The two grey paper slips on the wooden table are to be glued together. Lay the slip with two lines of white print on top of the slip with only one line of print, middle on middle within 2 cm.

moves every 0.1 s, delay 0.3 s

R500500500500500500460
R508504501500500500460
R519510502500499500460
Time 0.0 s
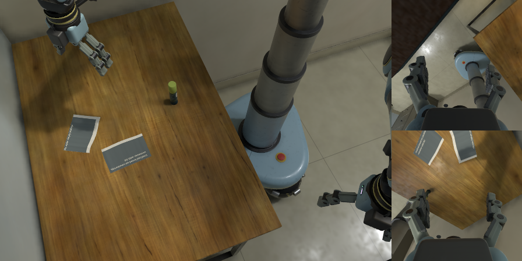C563 R429667383499600499409500542104e458625456 L574668288500600501409500542104e606634357

R532518503500498500460
R542523504500498500469
R547526505500498500500
R547527506
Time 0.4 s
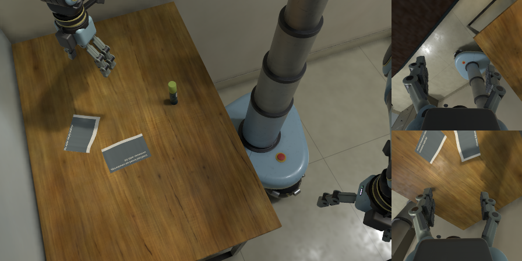C563 R435670383499600499409500541080e461626457 L574668288500600501409500542104e606634357

R547527508
R547526509500500499500
R547526511
R546527512500502499500
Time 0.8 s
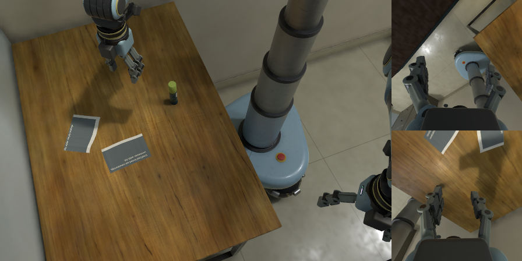C563 R454682385499600499408499539056e477636460 L574668288500600501409500542104e606634357

R540524511
R531518509500501500500
R518510506500501500500
R507504502
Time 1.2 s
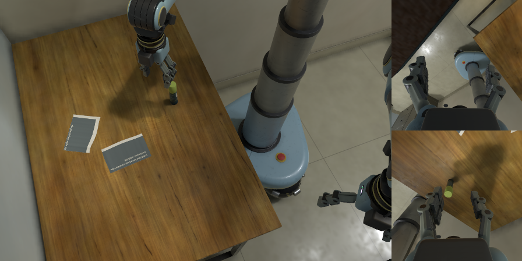C563 R474693390500600500409500541056e500643464 L574668288500600501409500542104e606634357

hold
R500500500
R500500501500500500490
R500504501
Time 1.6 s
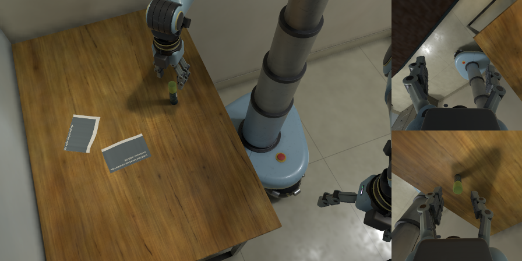C563 R481697391500600499409500542056e511644466 L574668288500600501409500542104e606634357

R500512501
R499520501
R499526501
R499525501
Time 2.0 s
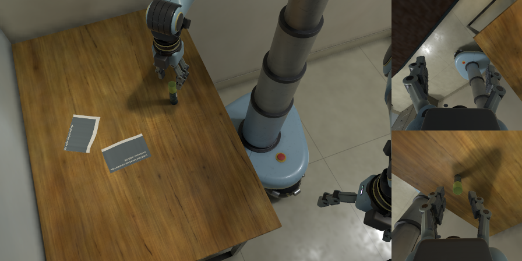C563 R481698392500600499409500542046e511644466 L574668288500600501409500542104e606634357

R500519501500500500500
R500511501
hold
hold
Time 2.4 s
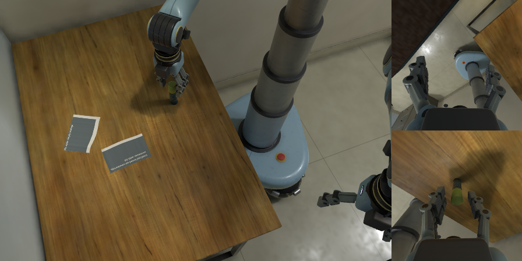C563 R480709392500600500409500542046e512644465 L574668288500600501409500542104e606634357

R500500501500500500460
R500500500500500500460
R500500500500500500460
R500499500500500500465
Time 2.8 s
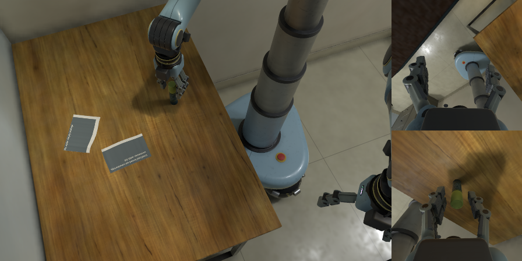C563 R480711392500600500409500542046e512644465 L574668288500600501409500542104e606634357

hold
hold
hold
hold
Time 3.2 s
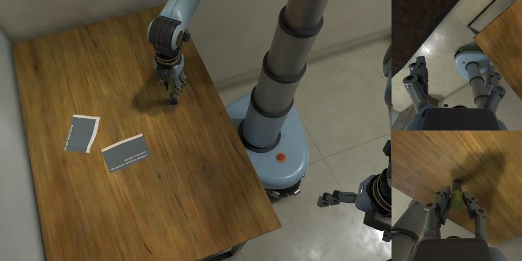C563 R480711392500600500409500542024e512644465 L574668288500600501409500542104e606634357

R500487500 L496498501500504502460
R500474498 L491497502500509504460
R503465489498500497500 L486497502501513507460
R506463477497501494500 L483497502501516508460
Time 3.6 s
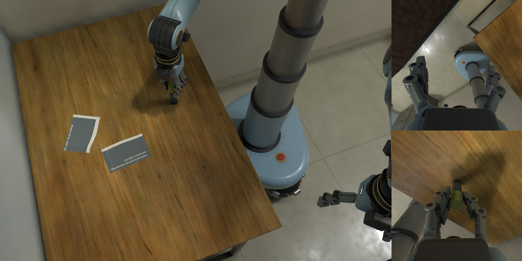C563 R480710392500600500409500542023e512644465 L574668288500600501409500542104e606634357

R509467465495502492500 L482496501501517508464
R511474457494502490500 L482496502501517509500
R512477454493502488500 L482496502500516509500
R512478454493502488500 L482496503499516509500
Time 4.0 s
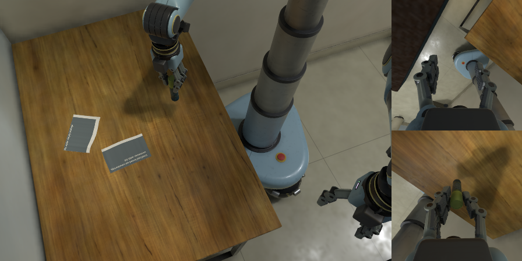C563 R482696386505600496410506543023e510645463 L568667289490599503420490560064e605634356

R513478455493502489500 L481495503499516510500
R513478455493501489500 L482496503499516510500
R514478455493501489500 L483496503499516510500
R514478455493501488500 L482495504498516510500
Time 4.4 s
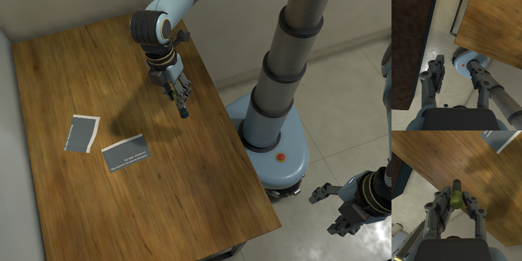C563 R487686366521597486414525544023e506646448 L560665290478597507439481577050e604633355

R514477456493501488500 L481495504497515511500
R514477456493501488500 L481495504497515511500
R516477456493500488500 L482495504497515511500
R516476456493499488500 L482495504497515511500
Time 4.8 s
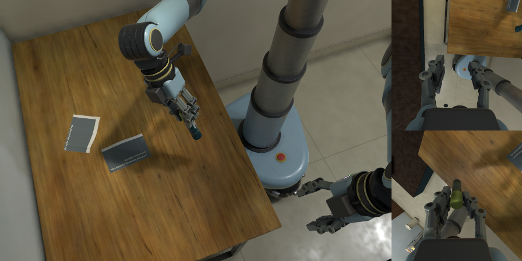C563 R493677346537590477420543542023e504644433 L552663292466593512463475590050e603632354

R516476457493499488500 L483496504496514512500
R517475458493500488500 L483495504496514512500
R518475459493499487500 L483495505495514512500
R518475460493498487500 L483495504495513512500
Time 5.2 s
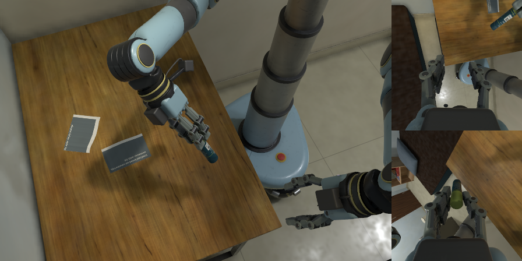C563 R499667327552580469429560536023e502640418 L544661293454587517488476596050e602631354

R514479468495499490500 L483495504495513513500
R510484477496500493500 L483494504494513513500
R506492489497500496500 L483494504494512513500
R502498497 L484494504493511514500
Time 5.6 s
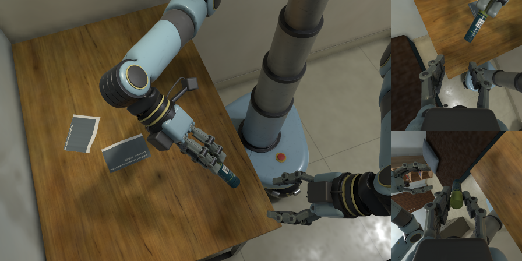C563 R506656310566566464441575528023e500633404 L536660295443579521512482598050e602631353

L484494504493510514500
L485495504493510513500
L488496503494508511500
L491497501496506508500
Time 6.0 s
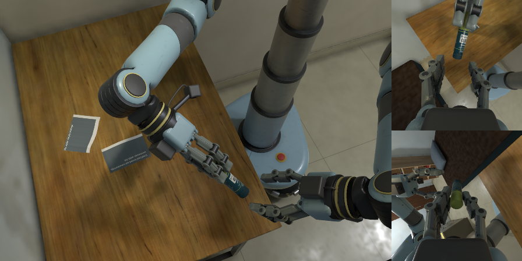C563 R508653305569561462444579525023e500630400 L529657297432569525532496595050e601631353

L496498501498503504500
hold
hold
hold
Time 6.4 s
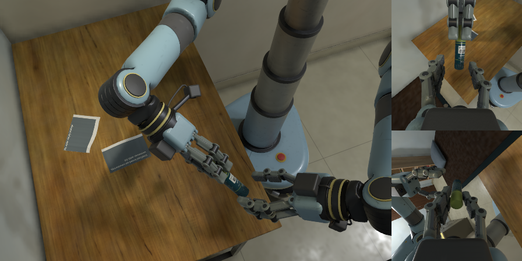C563 R508653305569561462444579525023e500630400 L524656298426560529542508590050e601630353

L492507505500500500494
L483514510
L479518513
L481516512
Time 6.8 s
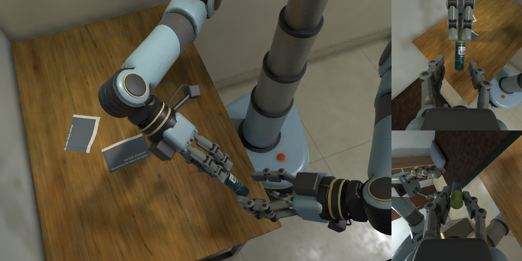C563 R508653305569561462444579525023e500630400 L524656298425560528542509591050e601630353

L489510507
hold
hold
L501499501500500500460
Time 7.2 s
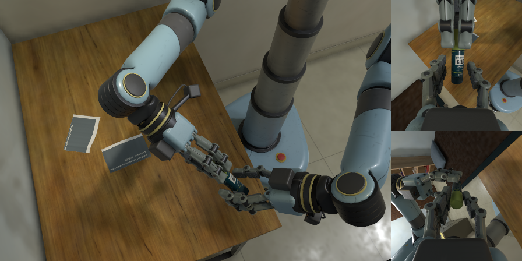C563 R508653305569561462444579525023e500630400 L516663303425560529542509590044e596630356

L501499501500500500460
L500499501500500500460
L500500500500500500466
hold
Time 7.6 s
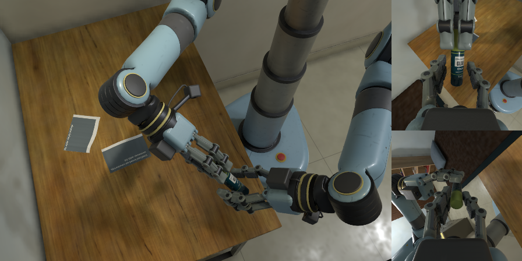C563 R508653305569561462444579525023e500630400 L516664303425560529542509590039e595631357

hold
hold
hold
R498496502
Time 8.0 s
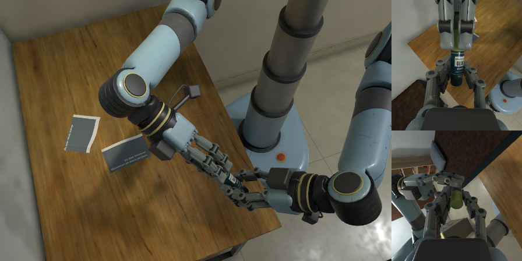C563 R508654305569561462444579525023e500630400 L515664303425560529542508591020e595630357

R495494503
R493493504
R491492505
R490490505
R492492504
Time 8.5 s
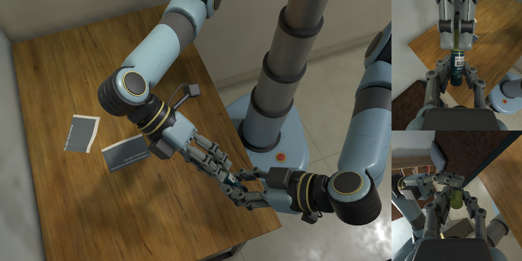C563 R508653306569561462444579525023e499631400 L515663303425559529542509590020e595630357

R489490506 L500499501
R484489509500500499500
R476493513500504498500
R470501515499509496500
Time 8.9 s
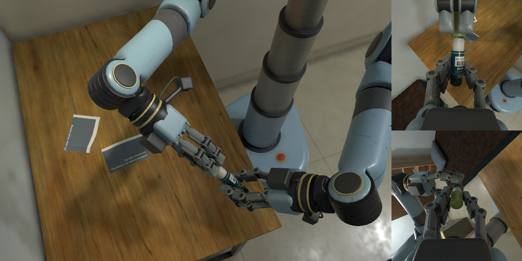C563 R504650308569561462444579525023e496630401 L516664303425560529542509591019e595631357

R466512517498514494500
R465520517498516493500
R463523519498517494500
R461523522498518495500 L500500500503498499500
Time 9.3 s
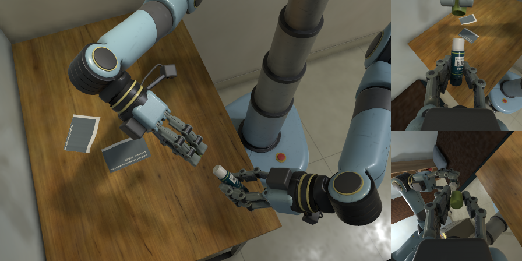C563 R495647312568559457448581528023e489632407 L516664303425560529542509590019e595631357

R460523525499519495500 L500500500516487494500
R460522526499518496500 L500499501531475489500
R460522527500518497500 L501499501538469486500
R459521529500517498500 L501500500539469486500
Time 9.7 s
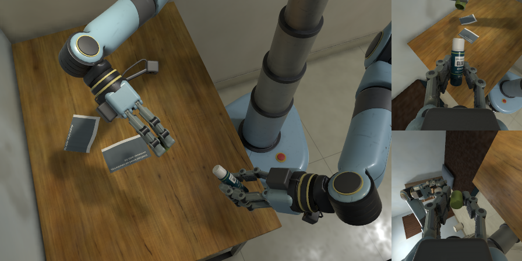C563 R479656321560552439464586537023e481636426 L516664303425560529541507591019e595630357

R459520530500517499500 L500500500540469486500
R459520531501517499500 L500499500540468486500
R460520532501517500500 L500499500540468485500
R461519533501516501500 L500500501540469485500
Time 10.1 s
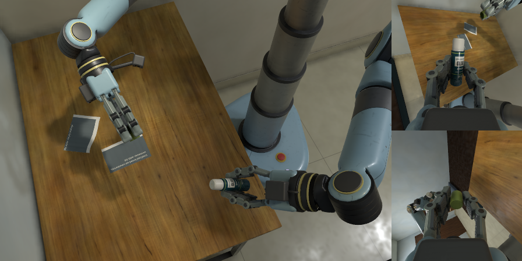C563 R461666333545548425479587544023e474636446 L516664303425560529498455589019e595631357

R461519533502515501500 L500500501539469486500
R460519534502515501500 L500499500539468486500
R460519535502515502500 L501499500540468486500
R461518535502515502500 L501499500540468486500
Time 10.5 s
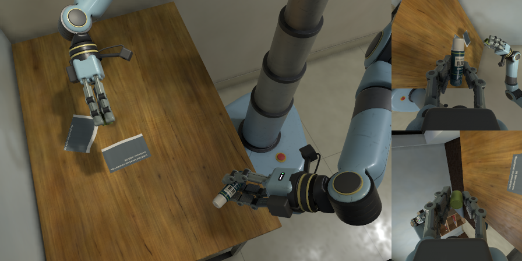C563 R444674347526549417491587549023e469632462 L515664303426560529452421538019e595630357

R462518536502515503500 L500500500540469486500
R464517535502514503500 L500500500539469485500
R470514529502512503500 L500500500539468485500
R478510521502509502500 L500500501537470487500
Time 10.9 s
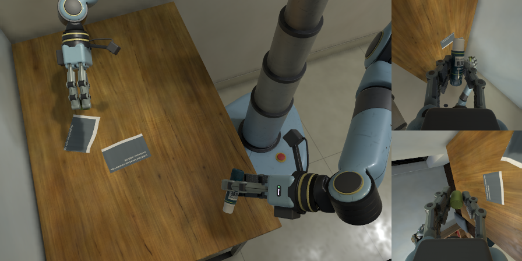C563 R426682362506552415501585552023e465626473 L516663303425560529434434465019e595631357

R489506511 L498506503526480496500
L496514506514491504500
L494521509508495510500
L493524511508494513500
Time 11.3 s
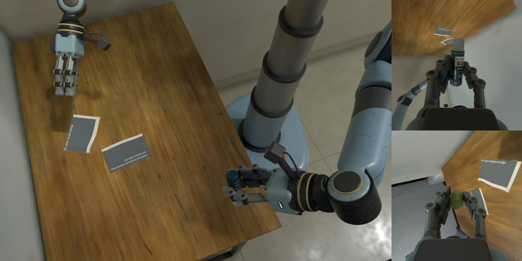C563 R413689375490554417507584554023e464622479 L515664303425560529453483413019e595631357

L492526512508494515500
L492526512508494514500
L494522509507495512500
L496515506505496508500
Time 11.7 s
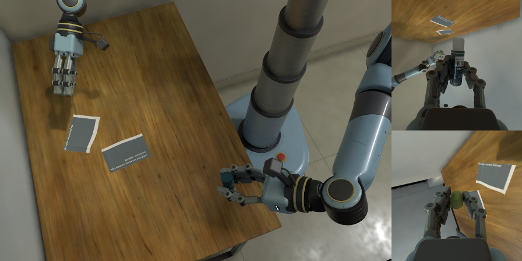C563 R413689375489554417508584554023e464622479 L513672307416546529465495406019e598633359

L498507503502498504500
hold
hold
hold
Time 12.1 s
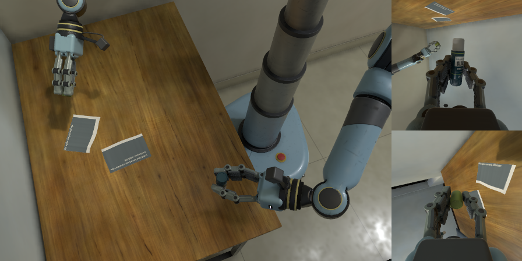C563 R413689375489554417508584554023e464622479 L510681311407527526473500404019e598633359

R500501500 L500502500
R500506500e500506501 L500507501e499506499
R501513500e500514501 L500513500e500515500
R501520501e501520501 L500520501e500520500
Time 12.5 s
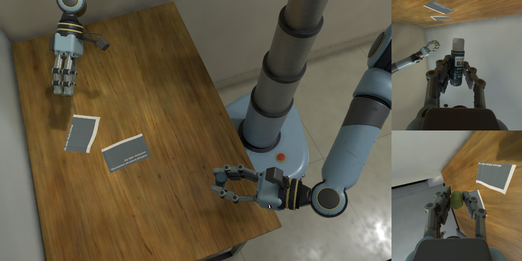C563 R413689375489554417508584554023e464622479 L510682311407526526473500404019e598633359

R500525501e502523498 L500524500e499518496
R500525500e502523497 L500525500e499518496
R500521499e501521500 L501522500e500520498
R500519501e500520501 L501519500e500521500
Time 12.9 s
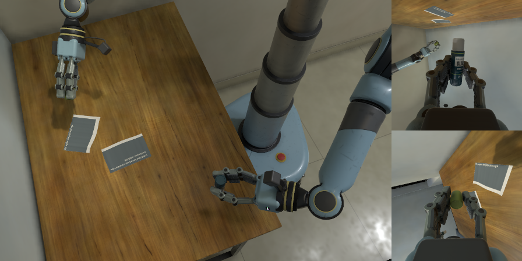C563 R413695375489554417508584554023e464627479 L510687311407526526473500404019e598638359

R500518501e499518502 L500517500500500500500e500521501
R501520501e500520501 L500520500e500521500
R500520500e500520501 L500521500e500522500
R500520500e500521501 L500520500e500522501
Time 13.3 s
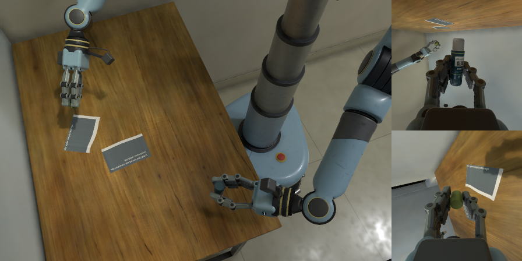C563 R413705375489554417508584554023e465637478 L510697311407526526473500404019e598646358

R500520500e500520500 L500520500e500522501
R501519500e500520501 L500519501e500522501
R501518500e499519502 L500518500e501522502
R500514500e497516504 L500514500e502524504
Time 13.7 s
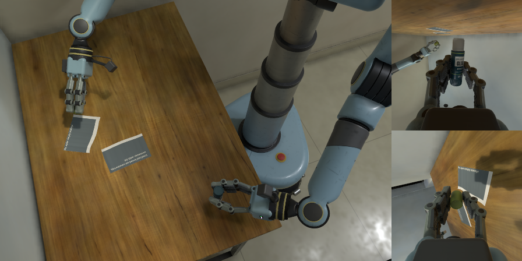C563 R413714375489554417508584554023e464646478 L510706311407526526473500404019e598655358

R500507500e497510503 L501507500e502517504
hold
hold
hold
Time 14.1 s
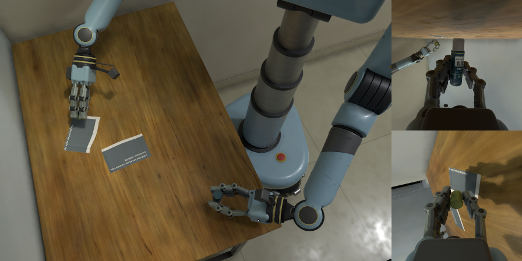C563 R413721375489554417508584554023e464654479 L510714311407526526473500404019e598665359

hold
hold
R500501500
R500502500
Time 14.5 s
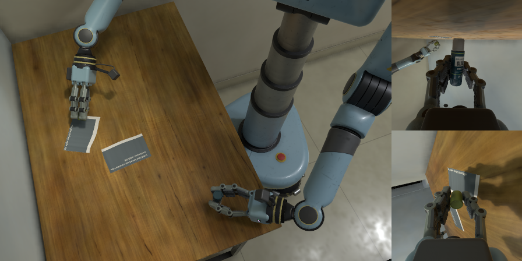C563 R413722375489554417508584554023e463654479 L510714311407526526473500404019e598666359

R500503500
R500504500
R500504500
R500504501500501500500
R500505501
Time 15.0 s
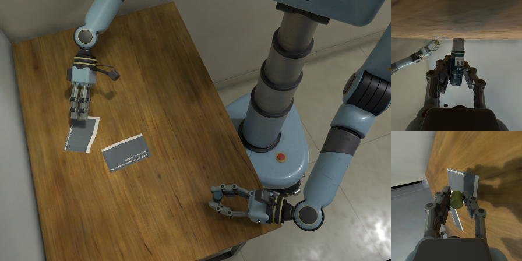C563 R413722375489554417508584554023e464655478 L510714311407526526473500404019e598666359

R500505501
R500504500
R500500500
hold
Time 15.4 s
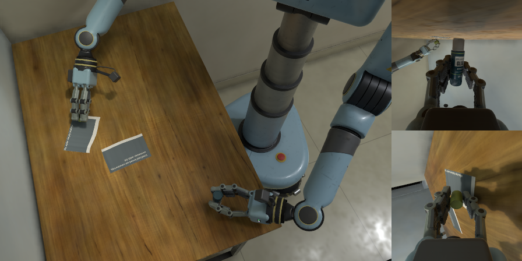C563 R413725375488554417508584554023e465656477 L510714311407526526473500404019e598666359

R500500500
hold
hold
hold
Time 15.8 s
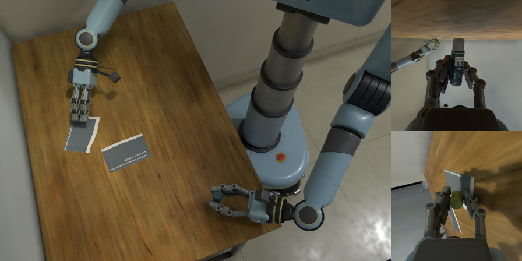C563 R412725375488554417508584554023e465656477 L510714311407526526473500404019e598666359

hold
R500501500
R500502497
R499503488500499501500
R498503476500498501500
R498504464501497500500
R498504457501497500500
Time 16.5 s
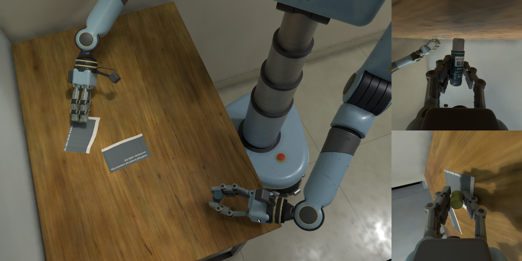C563 R413725374488554417508584554023e465656477 L510714311407526526473500404019e598666359

R500504455501496500500
R501504455500496500500
R503504455500496500500
R506504455501495500500
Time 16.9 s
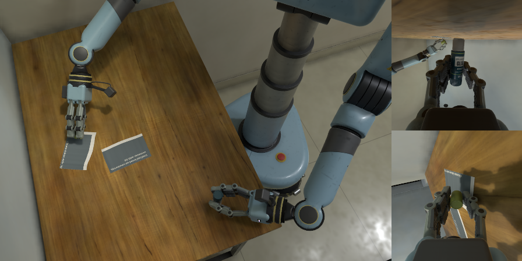C563 R411725359492554416505584554023e465662464 L510714311407526526473500404019e598666359

R509504455501494500500
R513504456501493499500
R520504459501491499500
R527504464501490500500
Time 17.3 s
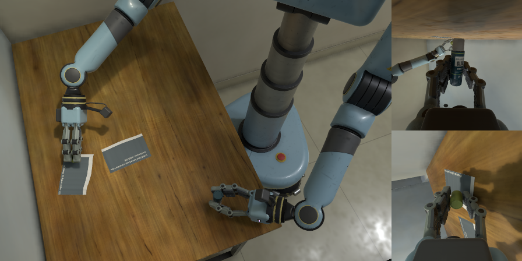C563 R413725341497554416501584554023e466664444 L510714311407526526473500404019e598667359

R535504470500488500500
R541504477500486500500
R545505485501484499500
R547505491501484499500
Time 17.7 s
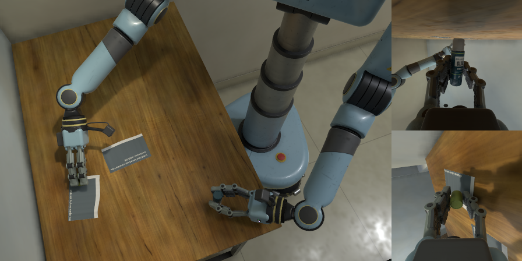C563 R421724324509554417493584554023e466661426 L510714311407526526473500404019e598666359

R549505496501484500500
R550505499501484499500
R549505502501484499500
R549505503501483499500
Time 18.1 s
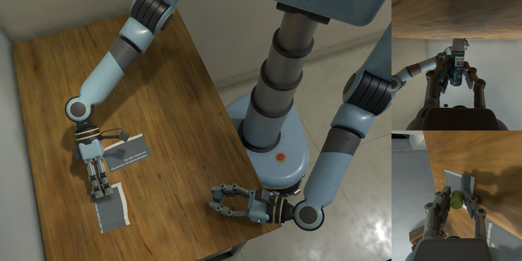C563 R439724318526554420482584551023e470662419 L510714311407526526473500404019e598666359

R549505504501483499500
R549505505501484499500
R549505506501484500500
R549505505501483500500
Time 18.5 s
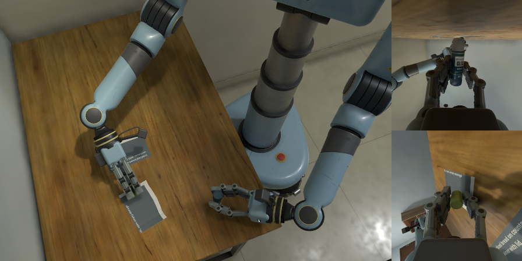C563 R459724318544555429470584546023e476665419 L510714311407526526473500404019e598666359

R549505505501483499500
R548505505501484499500
R548505506501484499500
R546505505501485500500
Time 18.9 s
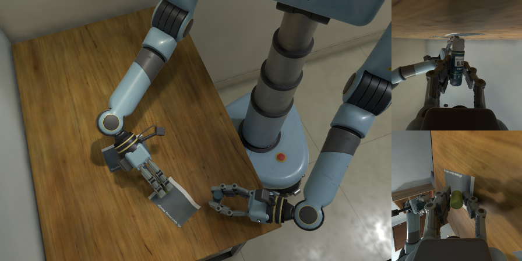C563 R478724319559555441460584538023e483668418 L510714311407526526473500404019e598666359

R537505504501488500500
R526505504501491499500
R514505503
R507505502501498500500
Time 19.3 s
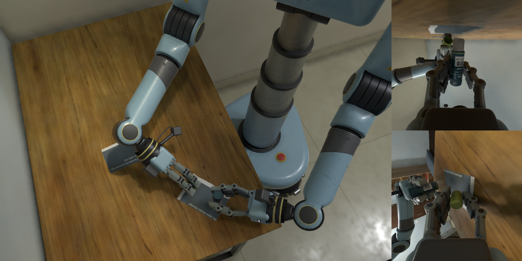C563 R497724320570555455453584529023e491669414 L510714311407526526473500404019e598666359

hold
hold
hold
R502504502 L499501500
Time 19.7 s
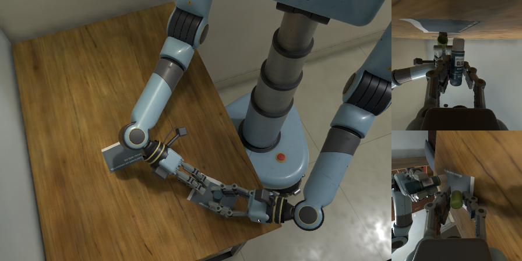C563 R501724321573555460452584526023e493669412 L510714311407526526473500404019e598666359

L497501501
L496501501
L496502501
L496503501
L496503502
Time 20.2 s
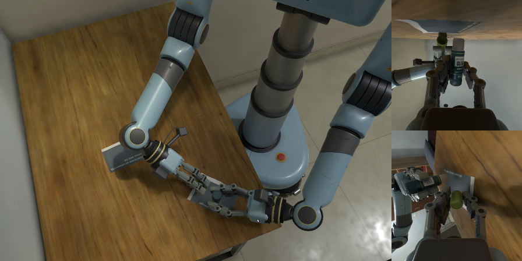C563 R501724321573555460452584526023e493669412 L509715311407526526473500404019e598666359

L496503501
L496503501
L497503500
L499504500
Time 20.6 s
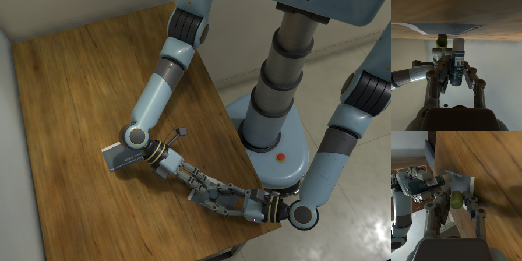C563 R501724321573555460452584526023e493669412 L507716312407526526473500404019e596665358

L500504500
L501504500
L500503500
L500503500
